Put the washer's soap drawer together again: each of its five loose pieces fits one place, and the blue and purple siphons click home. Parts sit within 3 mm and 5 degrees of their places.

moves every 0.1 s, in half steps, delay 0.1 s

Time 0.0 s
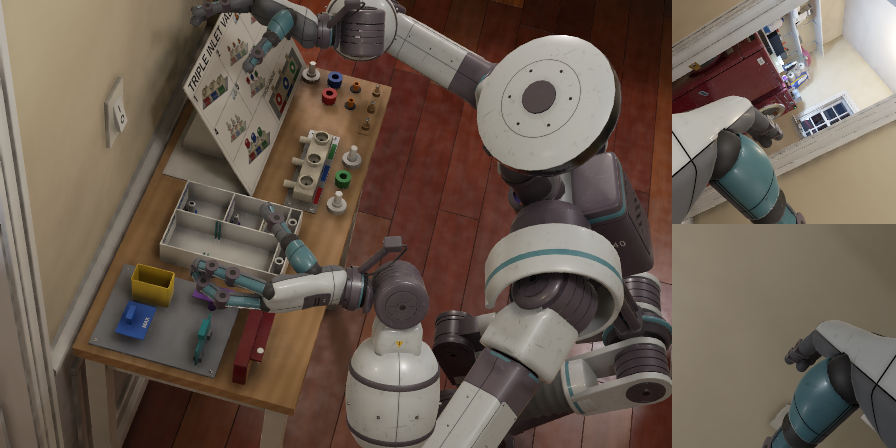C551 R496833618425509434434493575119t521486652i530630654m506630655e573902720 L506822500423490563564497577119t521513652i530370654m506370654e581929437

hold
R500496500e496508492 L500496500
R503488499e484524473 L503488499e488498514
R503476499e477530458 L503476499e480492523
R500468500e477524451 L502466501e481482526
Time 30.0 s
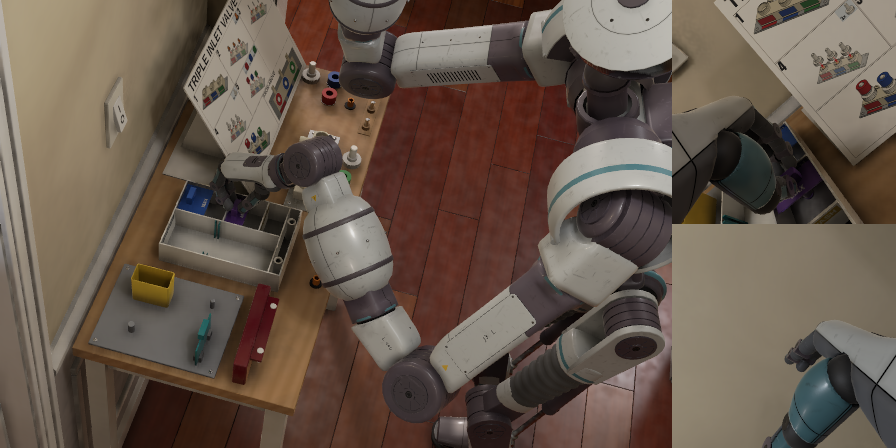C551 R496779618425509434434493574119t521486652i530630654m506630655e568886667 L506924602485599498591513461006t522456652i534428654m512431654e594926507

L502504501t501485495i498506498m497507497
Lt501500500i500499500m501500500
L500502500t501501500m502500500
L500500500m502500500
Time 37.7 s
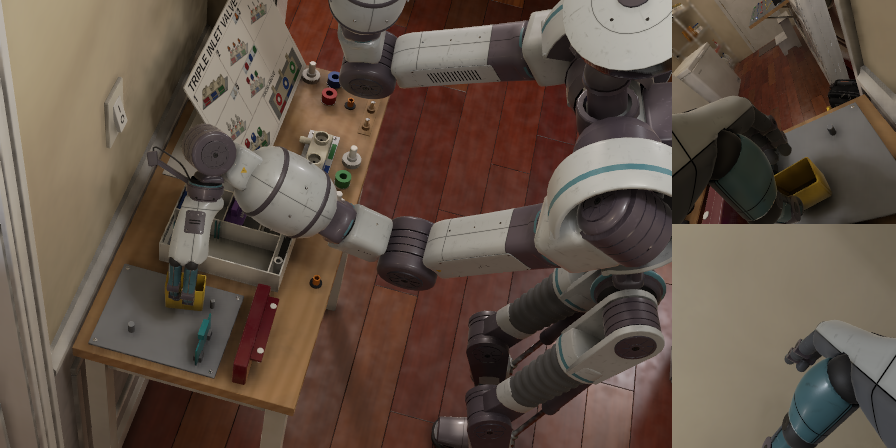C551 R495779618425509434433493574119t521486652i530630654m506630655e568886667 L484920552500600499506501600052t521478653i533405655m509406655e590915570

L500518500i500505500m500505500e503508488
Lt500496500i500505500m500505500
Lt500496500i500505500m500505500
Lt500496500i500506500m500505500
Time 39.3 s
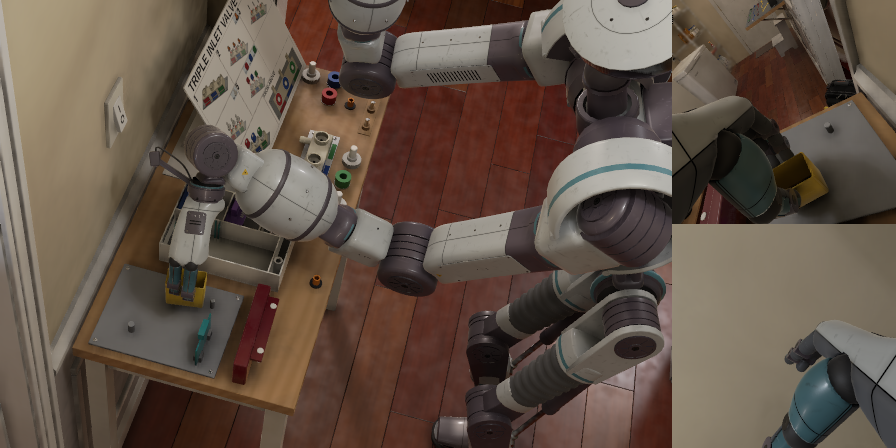C551 R495779618425509434433493574119t521486652i530630654m506630655e568886667 L485918554500600500514500599034t522471653i534416655m509416655e591916568

L535444538500552500500e525530473
L544452546500560500500e529534464
L547460552500562500500e530534462
L549468556501562498500e526530460
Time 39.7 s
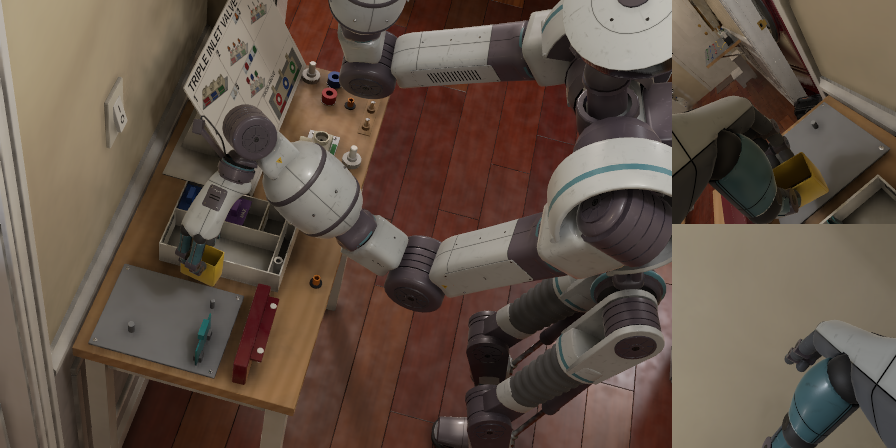C551 R495779618425509434433493574119t521486652i530630654m506630655e568886667 L494907563499600499551501586034t522471653i534416655m509416655e597923562

L551476560501562498500e525528459
L551478560503562499500e523526455
L554484560503562499500e518524452
L554486560503562499500e510520444
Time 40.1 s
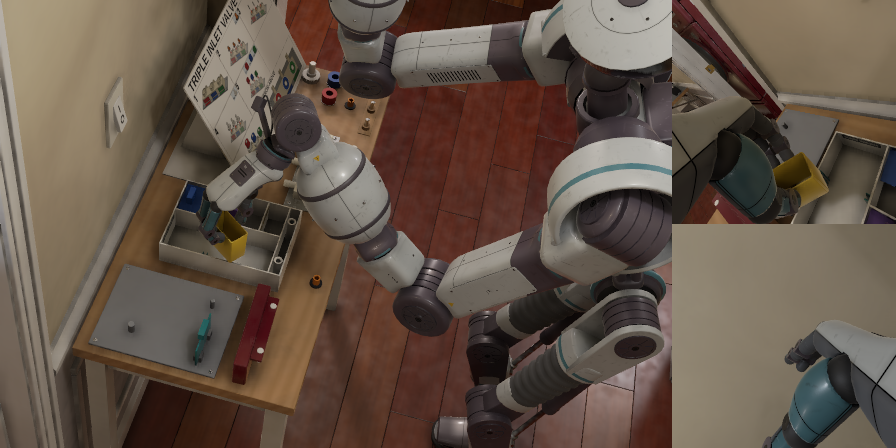C551 R495779618425509434433493574119t521486652i530630654m506630655e568886667 L505902575498600500583502555034t522471653i534416655m509416655e601928552

L553492561501562498500e499514432
L553494561501562498500e487506415
L554502560504564498500e491504420
L552510559504562498500e495504427
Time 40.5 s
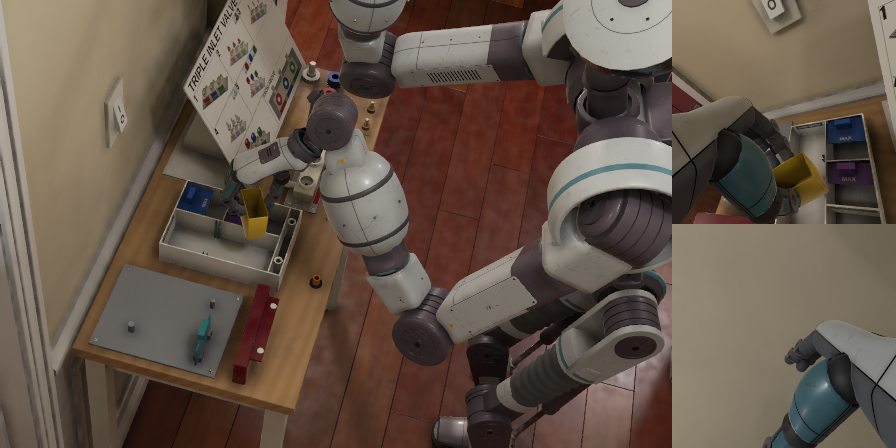C551 R495779618425509434433493574119t521486652i530630654m506630655e568886667 L518902590498600500600502507034t522471653i534416655m509416655e600930537

L547522552504558498500e494500422
L536528543504552498500e488494413
L522530524504534498500e491494427
L509524511504516498500e496496452
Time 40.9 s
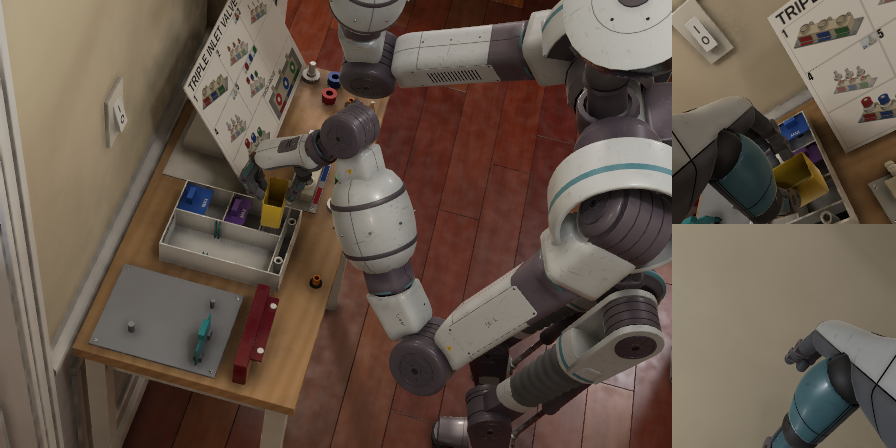C551 R495779618425509434433493574119t521486652i530630654m506630655e568886667 L525907597498600500597502477034t522471653i534416655m509416655e598930521

L502514504
hold
L500502500501500498500
hold
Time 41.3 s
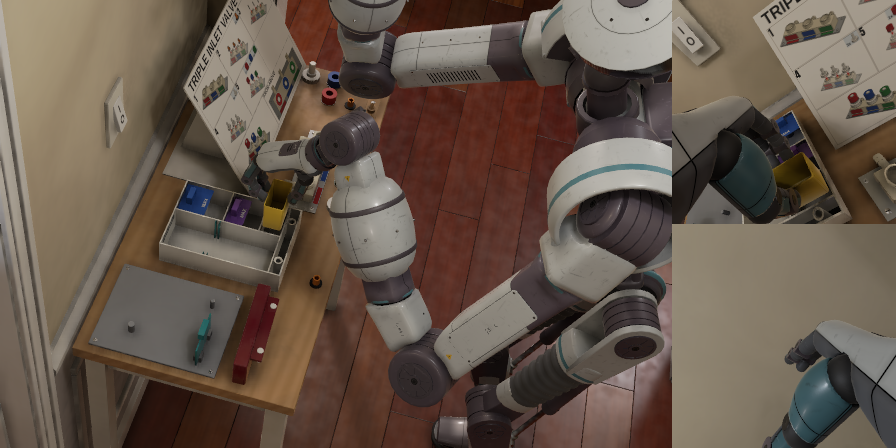C551 R495779618425509434433493574119t521486652i530630654m506630655e568886667 L525908598499600501597501476034t522471653i534416655m509416655e598929518

hold
L498502496e494496487
L498506496e490492475
L497508498500502500500e490490472
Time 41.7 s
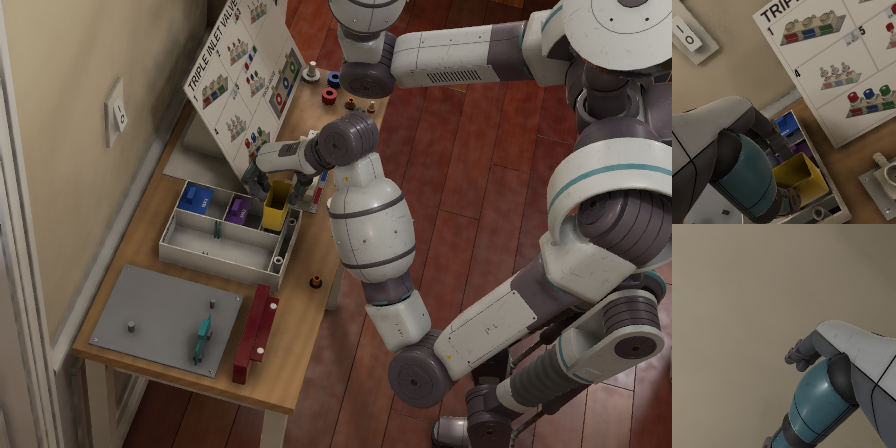C551 R495779618425509434433493574119t521486652i530630654m506630655e568886667 L525909597499600501597501476034t522471653i534416655m509416655e596929515

L498510499e493492474
L500512500e498496482
L502514501
L500512500
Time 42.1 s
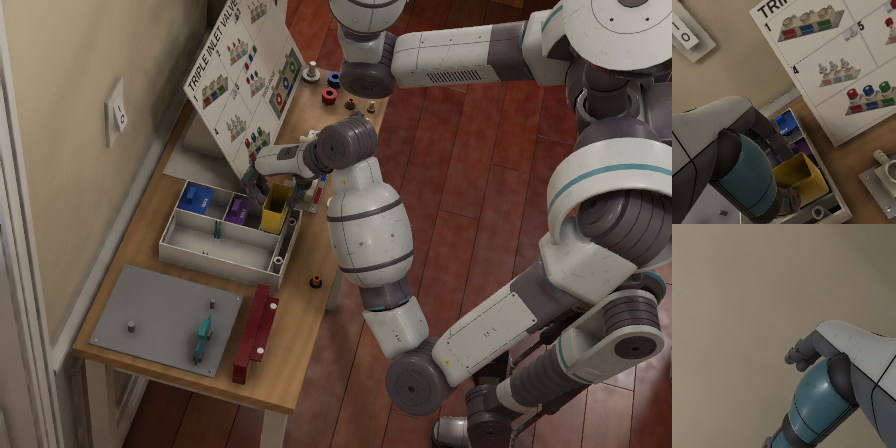C551 R495779618425509434434493574119t521486652i530630654m506630655e568886667 L524911597499600501597501475034t522471653i534416655m509416655e596928512

L500512500
L500512500
L502512501499500502500
L499510502497500501500
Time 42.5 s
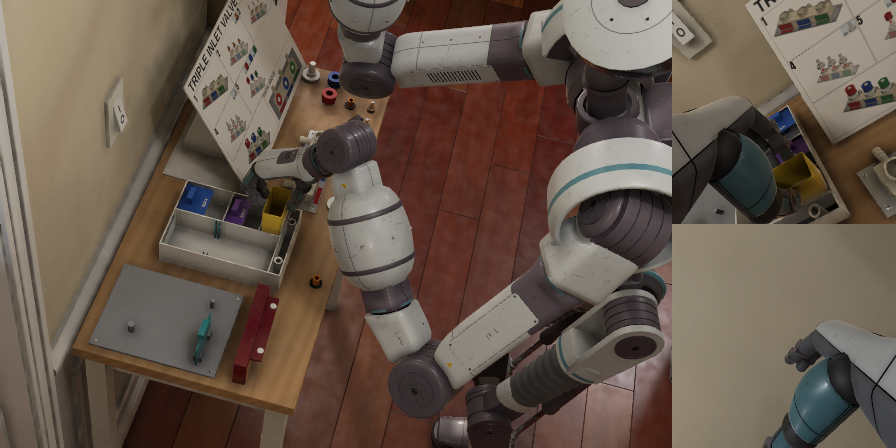C551 R495779618425509434433493574119t521486652i530630654m506630655e568886667 L525914597499600501597501475034t522471653i534416655m509416655e597929511

L499510502
L501512503
L502514501
L500512500
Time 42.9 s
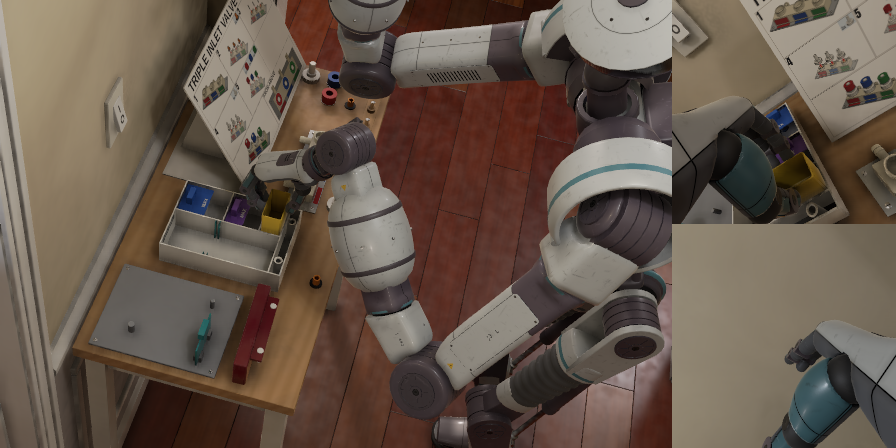C551 R495779618425509434433493574119t521486652i530630654m506630655e568886667 L525916598499600500597501475034t522471653i534416655m509416655e598929511

L500510500
L500510500
L500512500
L500512500
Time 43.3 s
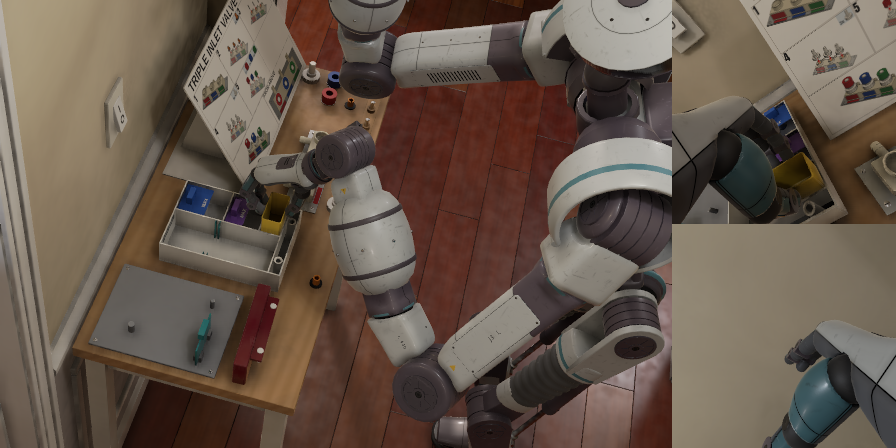C551 R495779618425509434433493574119t521486652i530630654m506630655e568886667 L524919597499600500597501475034t522471653i534416655m509416655e600930510

L500512500
L500512500
L500512500
L500512500
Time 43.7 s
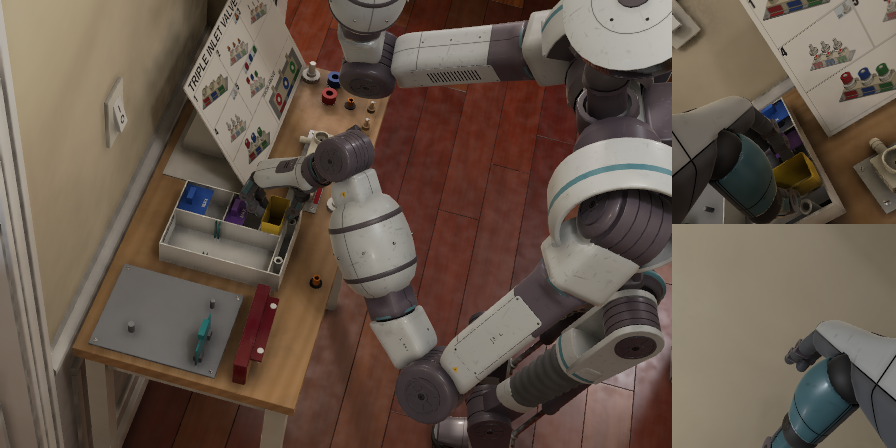C551 R495779618425509434433493574119t521486652i530630654m506630655e568886667 L525921598499600500597501475034t522471653i534416655m509416655e601930509

L500510500
L500512500
L500512500
L501512498
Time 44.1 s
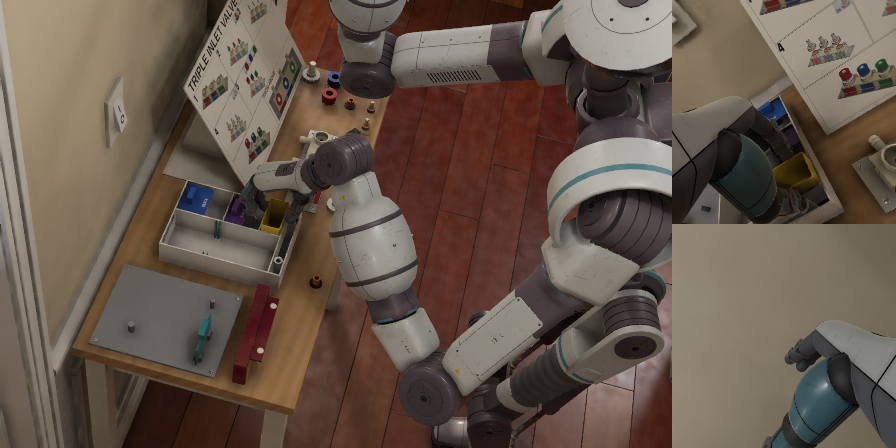C551 R495779618425509434433493574119t521486652i530630654m506630655e568886667 L524923598499600500597501475034t522471653i534416654m509416654e602931509

L500500500
hold
hold
hold
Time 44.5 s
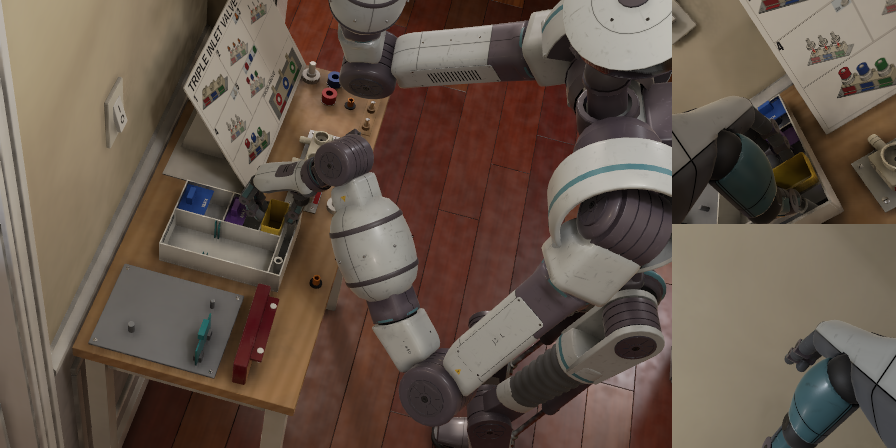C551 R495779618425509434434493574119t521486652i530630654m506630655e568886667 L524923598499600500597501475034t522471653i534416654m509416654e602931509

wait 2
Lt500486497
L501500498t500493499i500503499m500503499
L501498498t501500500i500499500m500500501
L500496500t500501500m500499500
hold
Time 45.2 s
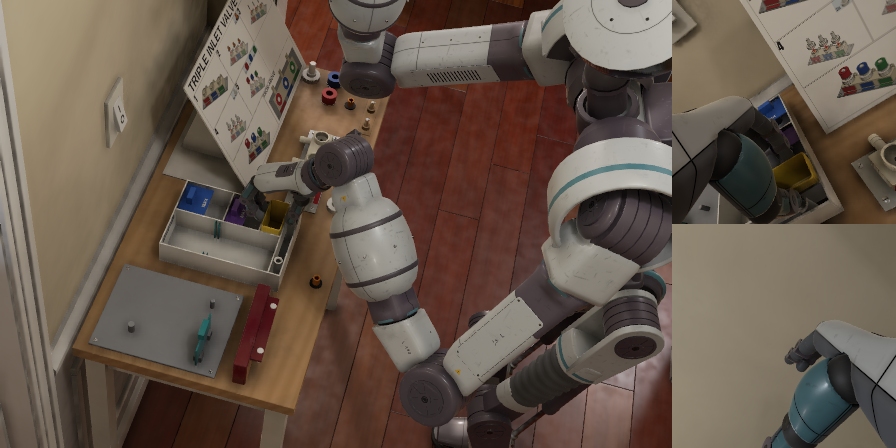C551 R495779618425509434433493574119t521486652i530630654m506630655e568886667 L525923597499600500597501475037t522472653i534415655m509415655e602931509

L500494500t500501500i500499500m500499499
L500490500
L498484499
L497478493
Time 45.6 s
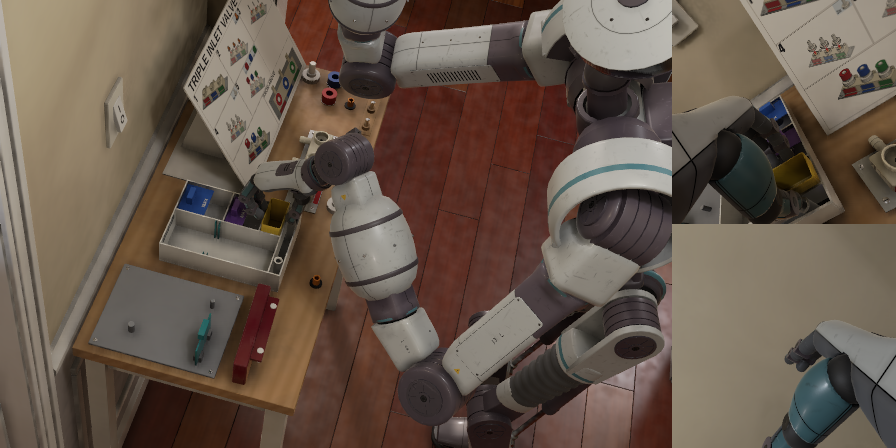C551 R495779618425509434434493574119t521486652i530630654m506630655e568886667 L525922597499600500597501475039t522473653i534414655m509414654e601930509

L489468476503498502500t500499500i500499500m500499500
L480462453506498502500t500498500
L471468424511500502500
L462476401512500503500
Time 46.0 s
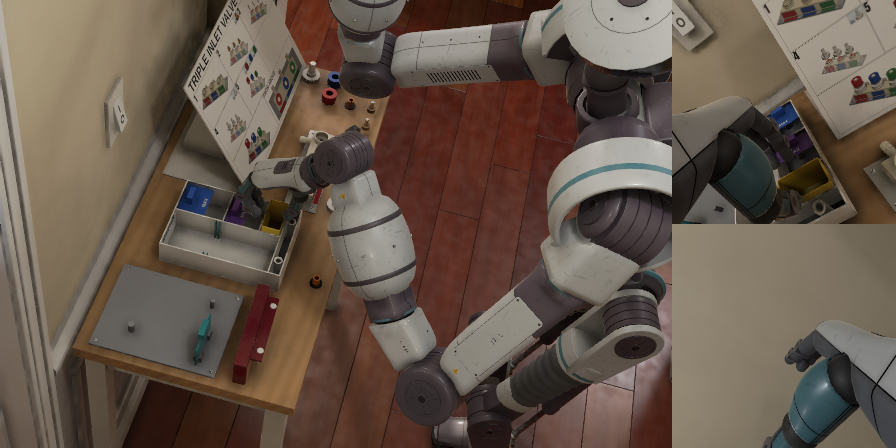C551 R495779618425509434433493574119t521486652i530630654m506630655e568886667 L522915591498600503597502476039t522472653i534413655m509413654e600929504

L458484389513498502500
L457488388513498502500
L454494388513498502500
L454496388514498504500
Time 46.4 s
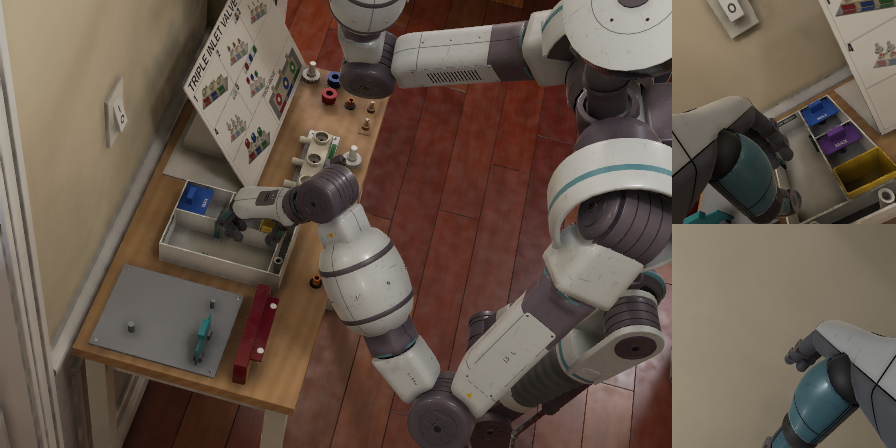C551 R495779618425509434433493574119t521486652i530630654m506630655e568886667 L513912569497599513597506477038t522471653i534413655m509413654e606927489

L456498389514498504500
L457502388512498503500
L456504389513498502500
L458508393515498503500
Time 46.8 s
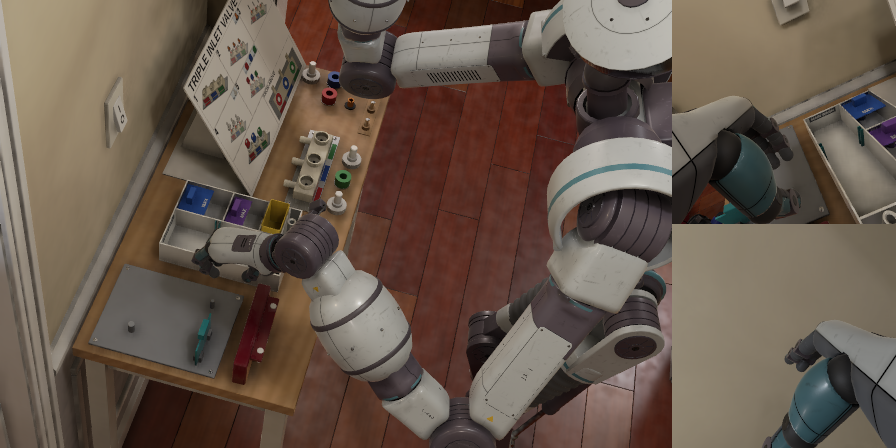C551 R495779618425509434433493574119t521486652i530630654m506630655e568886667 L503911546495597522597510478038t522471653i534413655m509413654e612925476

L464516406514498504500
L471522424509498504500
L483524453506500502500
L489520476504500501500
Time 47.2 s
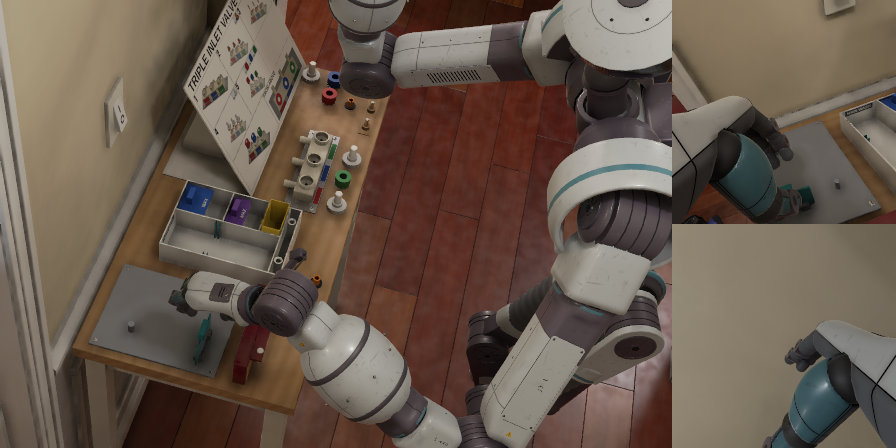C551 R495779618425509434433493574119t521486652i530630654m506630655e568886667 L496915528493595531597513480038t522471653i534413655m509413654e617923469

L496512492
hold
L502500501
hold
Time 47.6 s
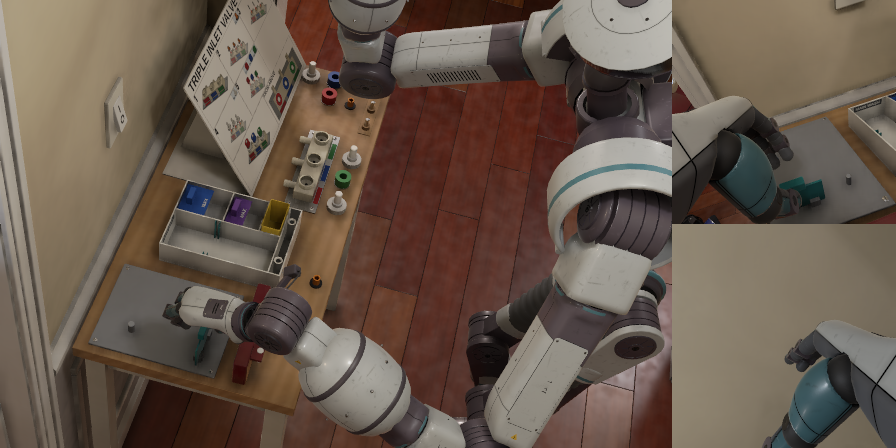C551 R495779618425509434434493574119t521486652i530630654m506630655e568886667 L495916527493594532597514480038t522471653i534413655m509413654e618924469

L500502500t499498500i500502500m500501500
L499512502501502503500t499495500i500505500m500505500
L498524503501504503500t500495500i500505500
L498530503502506501500t500495500i500505500m500505500
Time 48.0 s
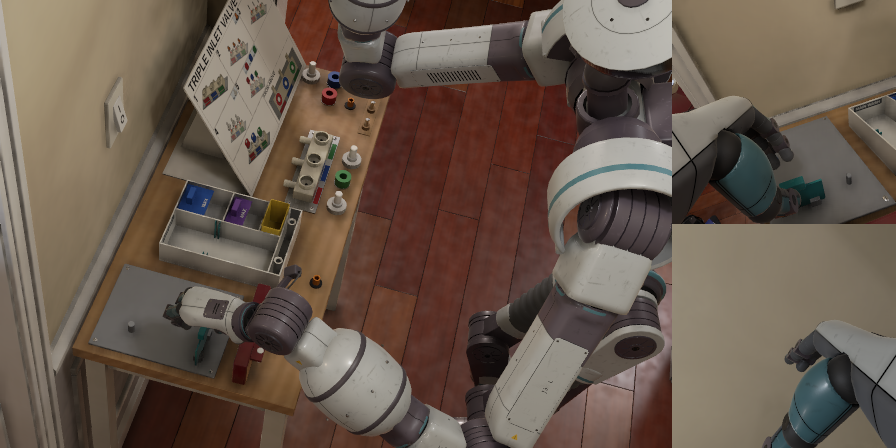C551 R495779618425509434433493574119t521486652i530630654m506630655e568886667 L495918527492594532597515480032t521468653i534416655m509416654e620924469

L497526505t500496500i500505500m500505500
L498522503500502500500t500496500i500505500m500505500
L501516503t500496500i500505500m500505500
L500508500t500495500i500505500m500505500
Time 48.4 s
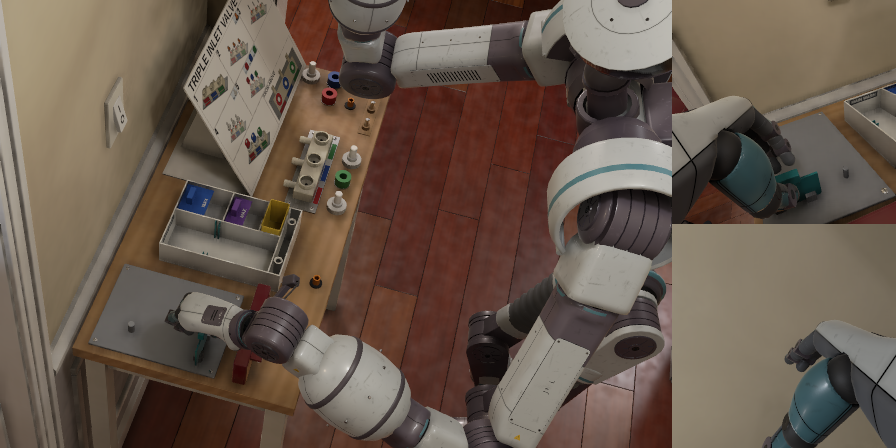C551 R495779618425509434434493574119t521486652i530630654m506630655e568886667 L494923528493594533596515477020t522463653i534422655m509422654e621925470

Lt500495500i500505500m500505500
Lt500495500i500506500m500505500
Lt500495500i500506500m500505500
Lt500500499i500501500m500505500
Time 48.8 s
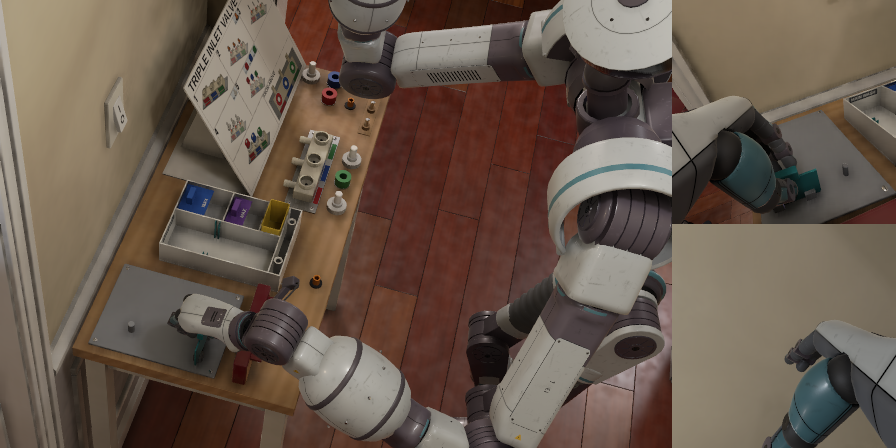C551 R495779618425509434433493574119t521486652i530630654m506630655e568886667 L494924528493594533596515477010t522458654i534428655m509428655e621925470

Lt500494498i499503499m499502499
Lt501484495i498507497m499505497
Lt502476492i498511496m499508495
Lt503476491m499510495
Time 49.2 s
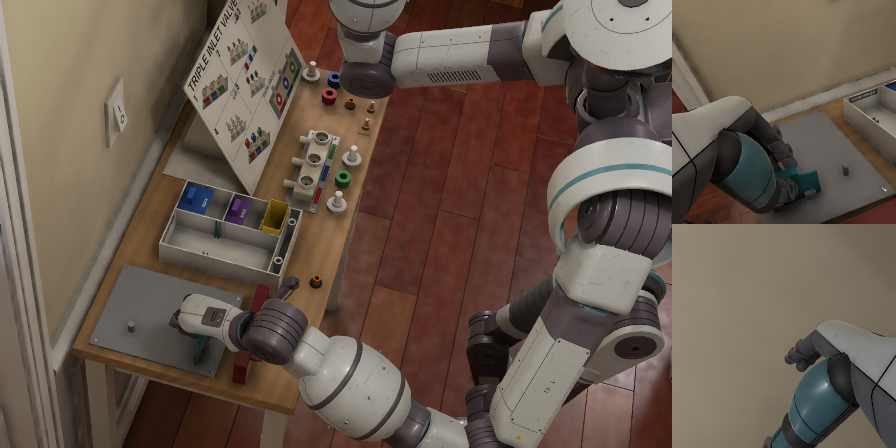C551 R495779618425509434433493574119t521486652i530630654m506630655e568886667 L494924528493594533596515477007t521457653i534430655m509430654e621925470

Lt503476491i498512495
L500496500
L499486502
L498472506
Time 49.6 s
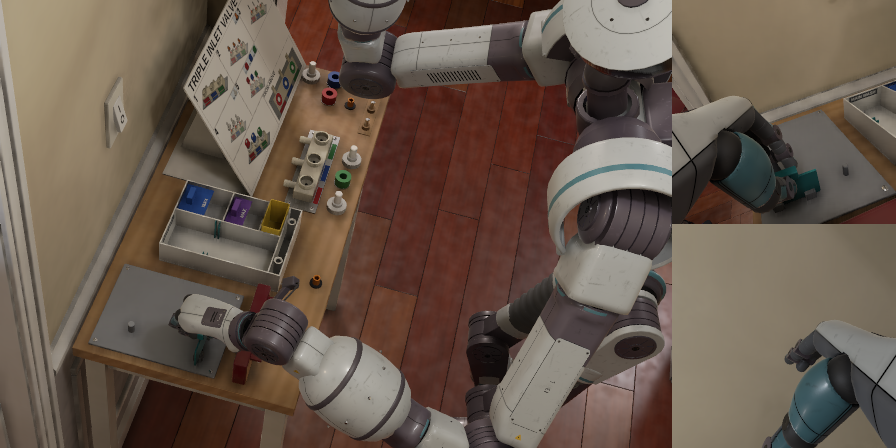C551 R495779618425509434433493574119t521486652i530630654m506630655e568886667 L494923528493594533596515477006t521456653i534430655m509430654e621925470

L497454529
L497442558
L497442592
L499456614
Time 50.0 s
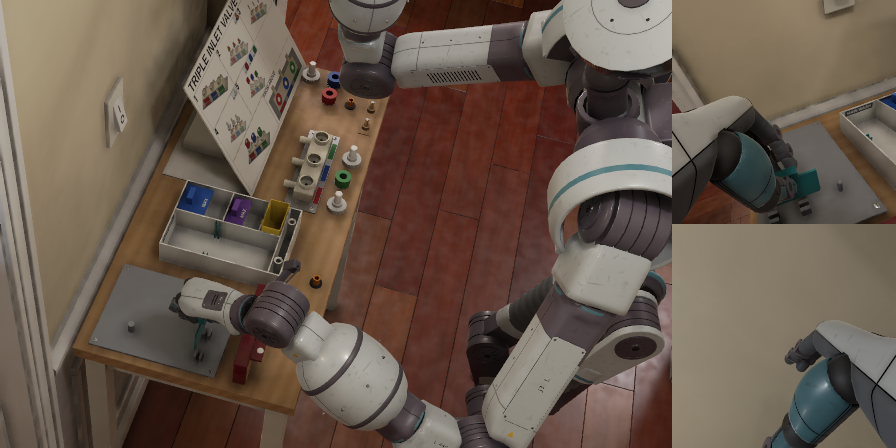C551 R495779617425509434434493574119t521486652i530630654m506630655e568886667 L494912539493594533596515477006t521456653i534430654m509430654e613924474

L500466627
L499474629
L498480626500500500500
L500488620e458508585
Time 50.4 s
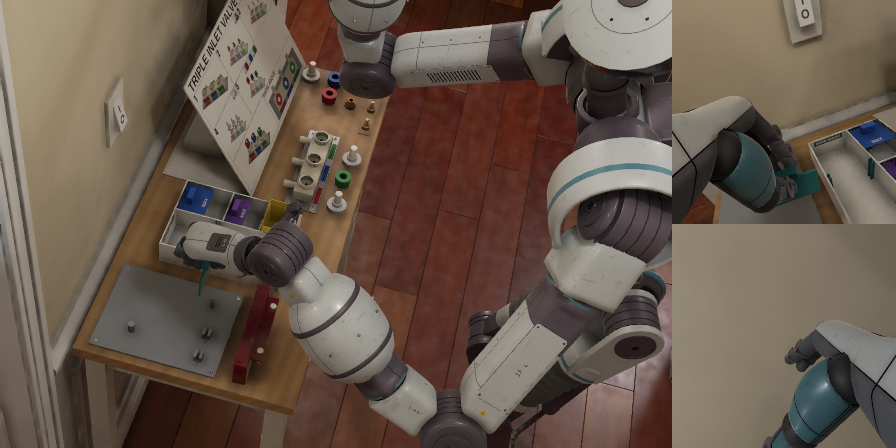C551 R495779618425509434434493574119t521486652i530630654m506630655e568886667 L494907562493594533596515477006t521456653i534430654m509430654e602925489

L501498604501500498500
L501508582
L499514549
L500518522
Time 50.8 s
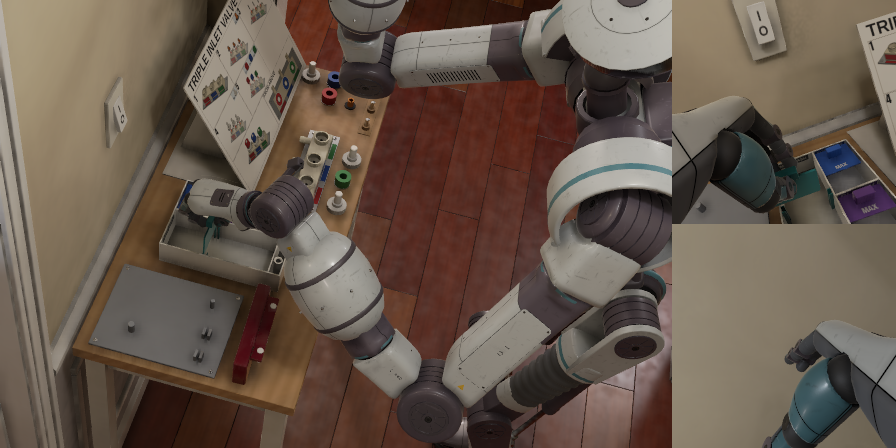C551 R495779618425509434434493574119t521486652i530630654m506630655e568886667 L494907582494594533596514477006t521456653i534430654m509430654e598927502

L501512506
hold
L500500500
hold
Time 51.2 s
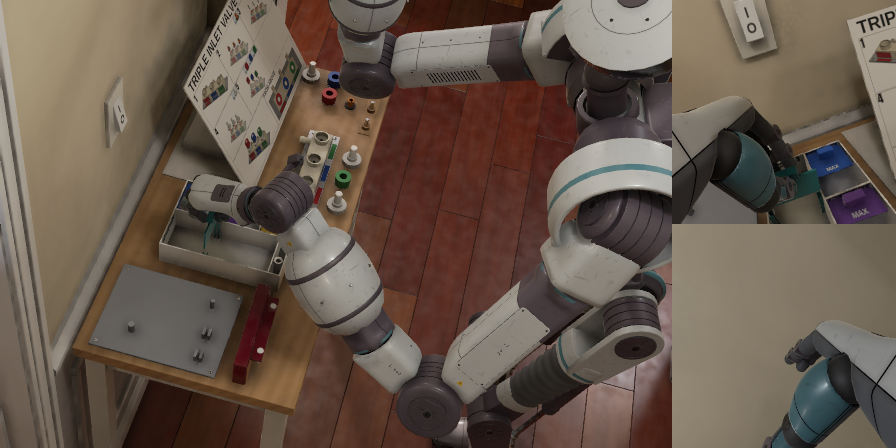C551 R495779618425509434434493574119t521486652i530630654m506630655e568886667 L494909583494594533596514477006t521456653i534430654m509430654e598927502

hold
L502502497
L503506495500498500500
L503510495
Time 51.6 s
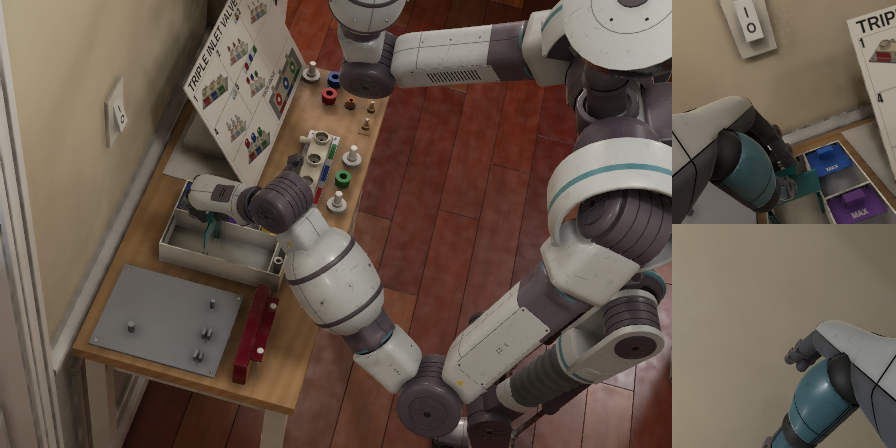C551 R495779618425509434433493574119t521486652i530630654m506630655e568886667 L495910583494594533596514477006t521456653i534430654m509430654e599928502

L501510498
L498510499
L499512502
L500512500
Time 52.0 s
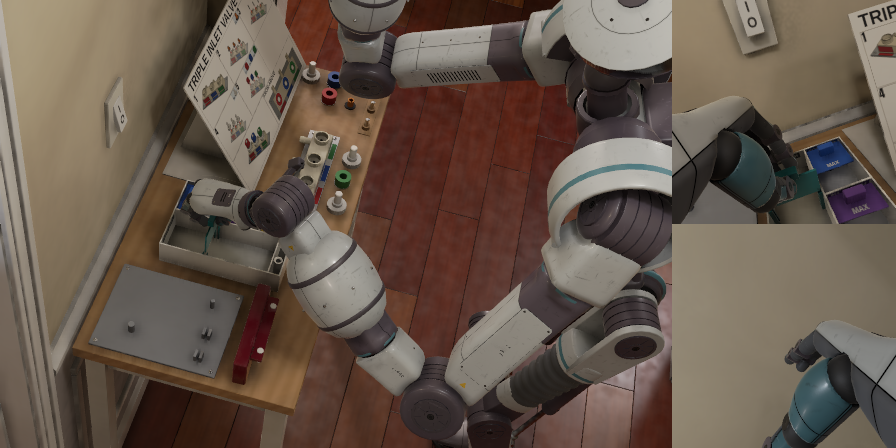C551 R495779618425509434434493574119t521486652i530630654m506630655e568886667 L495912582494594533597514478006t521456653i534430654m509430654e601928501

L500512500
L500512500498500499500
L499512502
L499510502497500501500
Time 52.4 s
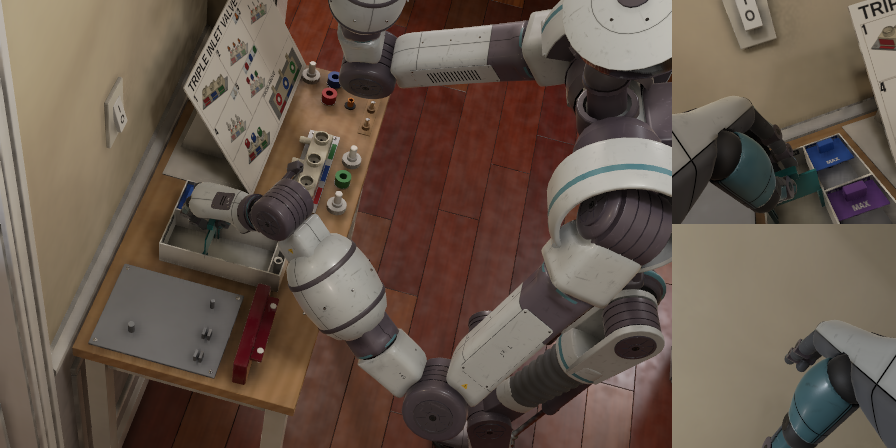C551 R495779618425509434434493574119t521486652i530630654m506630655e568886667 L495915583494594532597514478006t521456653i534430654m509430654e601929501

L499512502
L502512501
L502512501498500499500
L500512500
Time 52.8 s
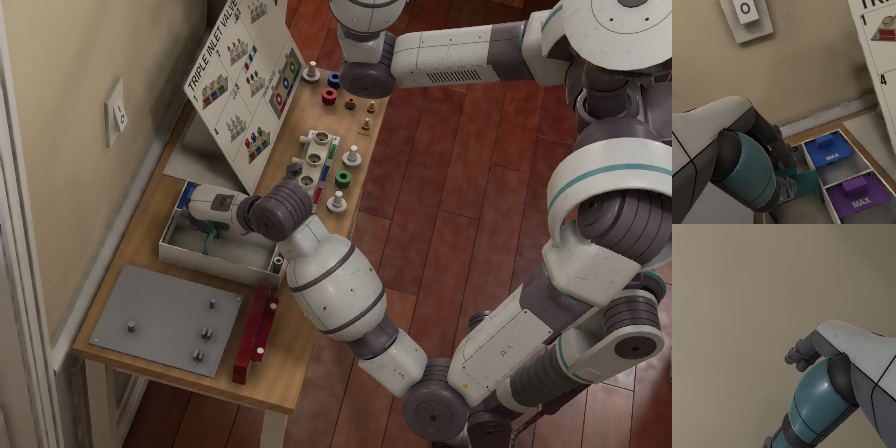C551 R495779618425509434433493574119t521486652i530630654m506630655e568886667 L495917583494595531597514478006t521456653i534430654m509430654e602929501

L500512500
L500512500
L500512500t502477492
L500512500
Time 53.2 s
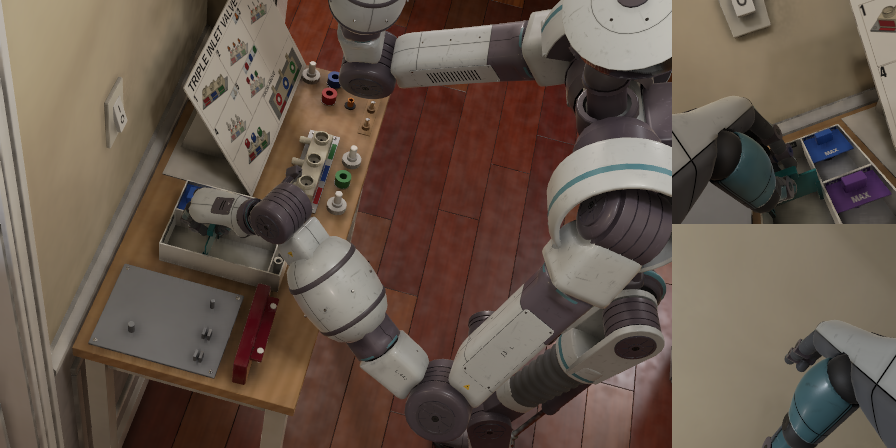C551 R495779618425509434433493574119t521486652i530630654m506630655e568886667 L495919583494595531597513478006t521456653i534430654m509430654e603930501

L500512500
L500510500
L500512500
L500512500
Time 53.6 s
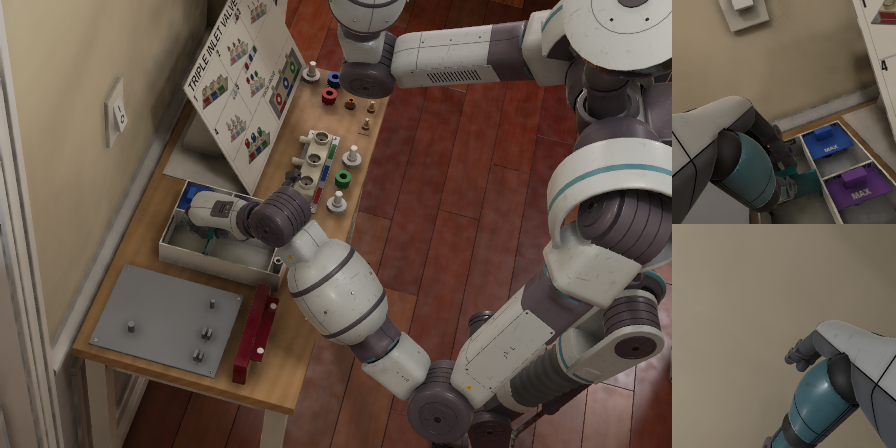C551 R495779618425509434433493574119t521486652i530630654m506630655e568886667 L495922583494595531597513478006t521456653i534430654m509430654e604930501

L500512500
L500512500
L500512500
L500512500
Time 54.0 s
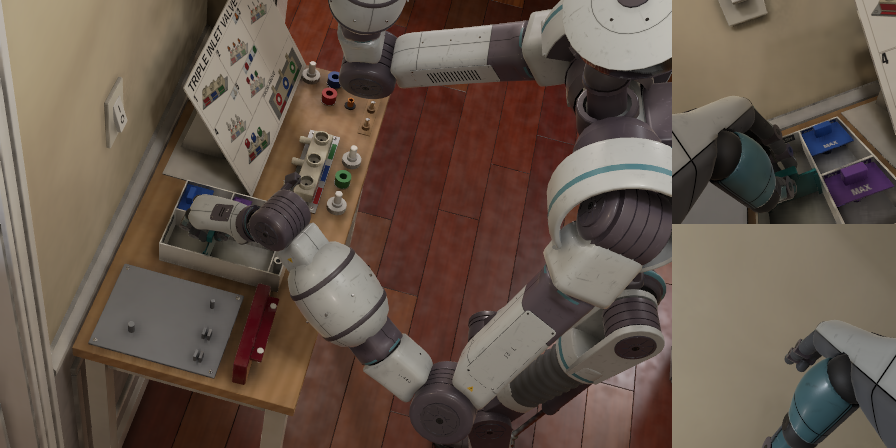C551 R495779618425509434433493574119t521486652i530630654m506630655e568886667 L495924583494595531597513478006t521456653i534430654m509430654e606931501

L500512500
L500500500
hold
hold
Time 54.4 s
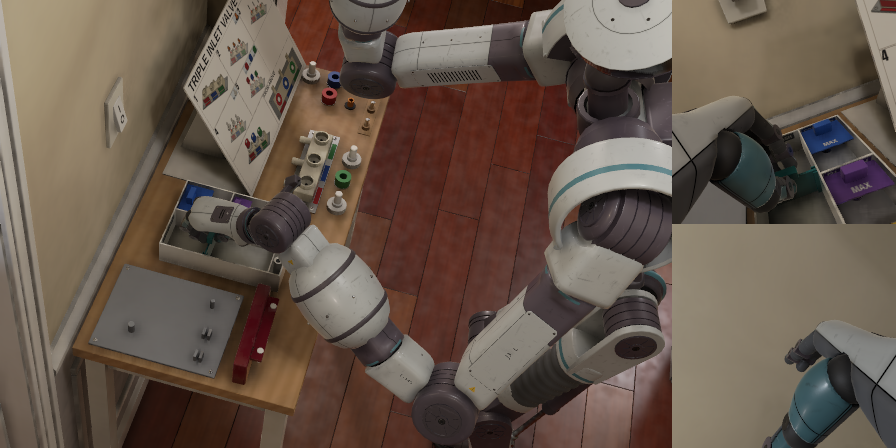C551 R496779618425509434434493574119t521486652i530630654m506630655e568886667 L495924583494595531597513478006t521456653i534430654m509430654e606931501

hold
hold
hold
Lt502481494i498510497m500508496
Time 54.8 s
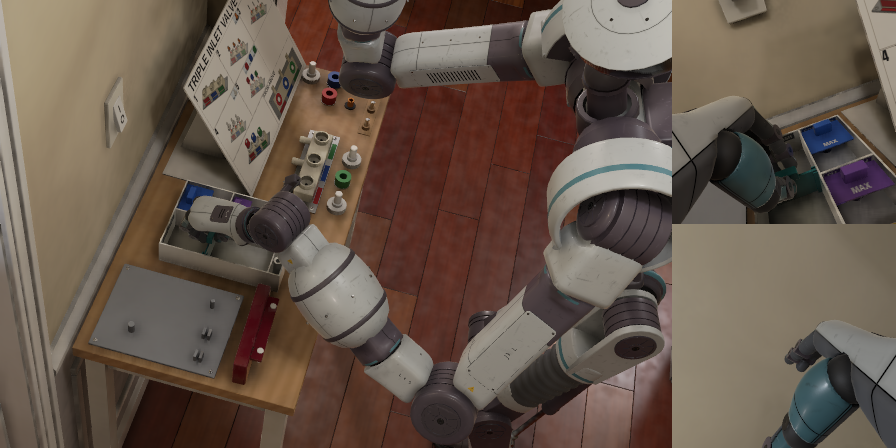C551 R495779618425509434434493574119t521486652i530630654m506630655e568886667 L495925583494595531597513478006t521456653i534430654m509430654e606931501

L500498500t501493498i499504499m500503499
L500496500t500501500i500499500m499500500
L500496500m499499500
L500494500i500499500
L500490500t500500499i500499500m500499500
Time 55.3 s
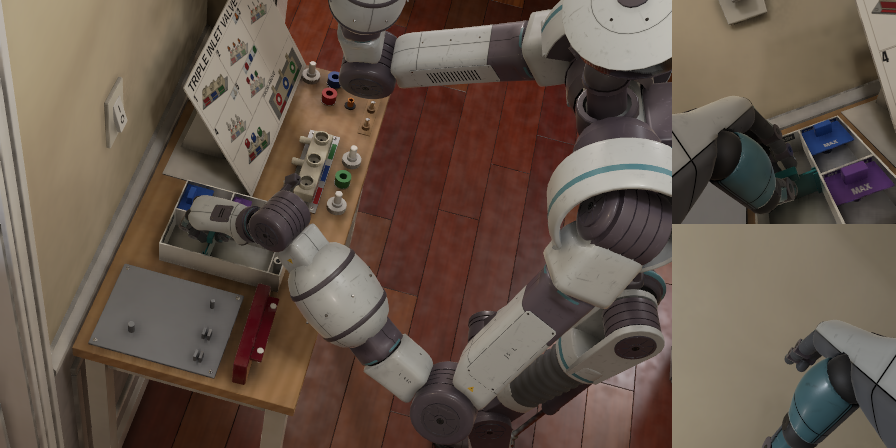C551 R495779618425509434433493574119t521486652i530630654m506630655e568886667 L495924583494595531597513478010t521459653i534428655m508428655e605931501

L500484500t500502500i500497500m500497500
L501478498500504500500t500506500i500492500m501492500
L503472492501518503500t500509500i500490500m501490500
L505470484499534504500t500510500i500489500m501489500
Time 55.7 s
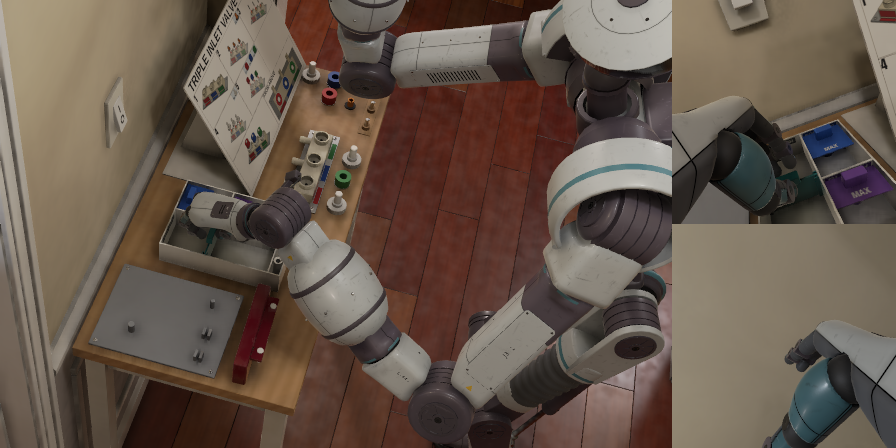C551 R495779618425509434434493574119t521486652i530630654m506630655e568886667 L495920583495595531596513476020t521463653i534423655m509423655e603929499

L510474478499548504500t500510500i500490500m500490500
L512480472499558504500t500511500i500490500m500489500
L515488467499562504500t500511500i500489500m500489500
L513490466499562504500t500511500i500489500m500489500
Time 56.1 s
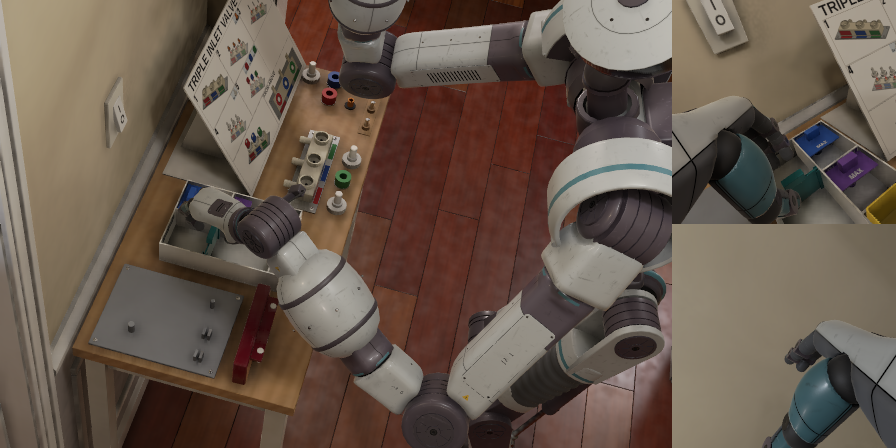C551 R495779618425509434433493574119t521486652i530630654m506630655e568886667 L497916578501595530581516444046t521476653i534409655m509409655e597922486

L515490467501562506500t500510500i500490500m500490500
L515490467501564506500e468464472
L516494468499564504500e465466484
L516494468499564504500
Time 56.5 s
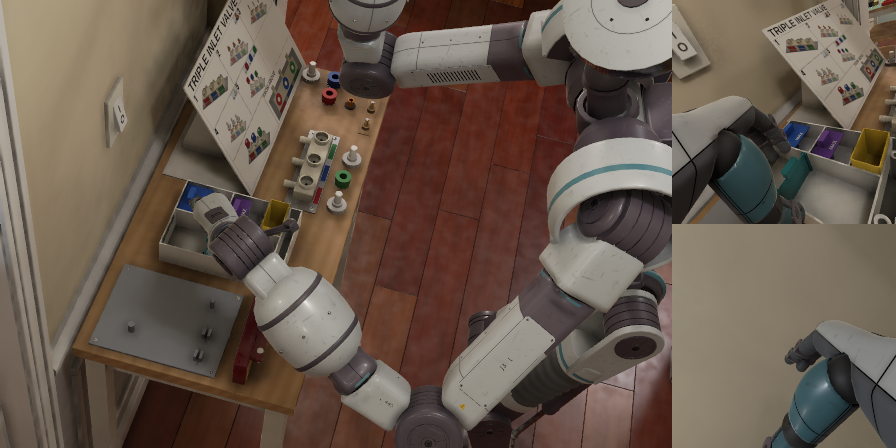C551 R495779618425509434434493574119t521486652i530630654m506630655e568886667 L501914571509596527548519415069t521487653i534398655m509397655e591914479

L516494468499562504500
L515496467498562503500
L516498468498562503500
L516496468499564504500
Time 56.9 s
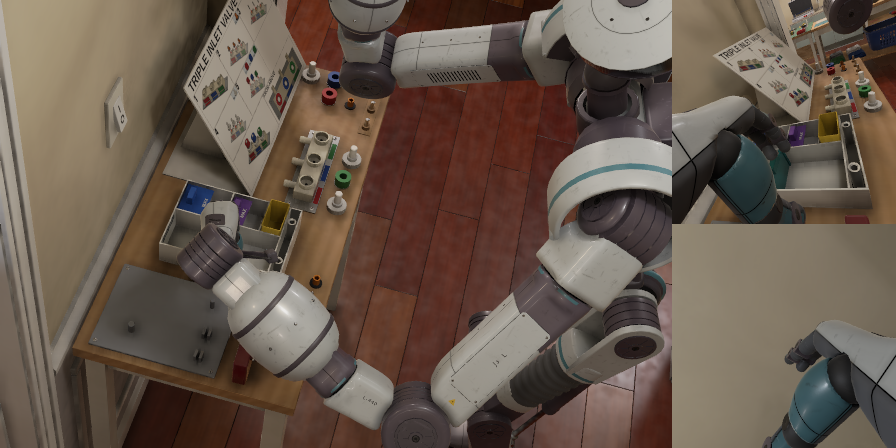C551 R495779618425509434434493574119t521486652i530630654m506630655e568886667 L505913564515597520507519402070t521487653i534397655m509397655e583907478

L516498468501564503500e456456497
L516496468503562502500e452436475
L516498468504562501500e452420461
L516500465506562502500e452414464
